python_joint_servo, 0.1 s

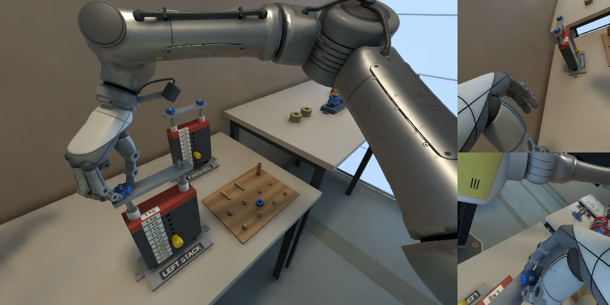R joints 111 32 -74 100 143 -67 -56, 431 135 302, 1 0 -100, -77 64 -1, 20, tips 15 29 134, 26 65 135, 7 65 135, -11 44 65. L joints 100 106 -76 119 110 -65 13, 535 419 372, -1 -1 -100, -91 42 0, 62, tips 12 -12 134, 26 -90 135, 7 -90 135, -11 -43 71. Torso joints 617. Base. Head -11 36. Camera 141 -13 571, 79 -16 -59, -19 -98 0
right.servo_j([1.935, 0.562, -1.284, 1.743, 2.497, -1.161, -0.969])
right.gripper.move(0.020)
right.move_thumb(0.015, 0.029, 0.134)
right.move_index(0.026, 0.065, 0.135)
right.move_middle(0.007, 0.065, 0.135)
right.move_ring(-0.011, 0.044, 0.065)
left.servo_j([1.738, 1.850, -1.323, 2.078, 1.913, -1.128, 0.218])
left.gripper.move(0.062)
left.move_thumb(0.012, -0.012, 0.134)
left.move_index(0.026, -0.090, 0.135)
left.move_middle(0.007, -0.090, 0.135)
left.move_ring(-0.011, -0.043, 0.071)
torso.move(0.617)
base.move(0.000, 0.000, 0.000)
head.move(-0.191, 0.626)

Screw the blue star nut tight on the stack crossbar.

right.servo_j([2.068, 0.681, -1.458, 1.945, 2.410, -0.783, -0.551])
right.gripper.move(0.005)
right.move_thumb(0.016, 0.049, 0.129)
right.move_index(0.024, 0.055, 0.132)
right.move_middle(0.006, 0.056, 0.131)
right.move_ring(-0.011, 0.045, 0.062)
left.servo_j([1.737, 1.852, -1.323, 2.081, 1.911, -1.126, 0.219])
left.gripper.move(0.061)
left.move_middle(0.007, -0.091, 0.135)
torso.move(0.618)
